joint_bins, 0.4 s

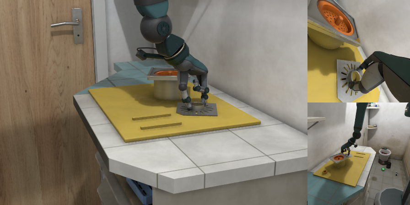R joints -14 83 86 -28 -16, 610 144 879, 10 -15 -98, 89 45 2, 21, tips 16 21 124, 15 69 125, 6 45 63. Torso joints 936. Base. Camera 276 -839 1186, 21 94 -28, 98 -22 -1

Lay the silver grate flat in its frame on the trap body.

124 130 132 112 80 15 128 128 128 128 128 128 128 128 128 128 128 128 128
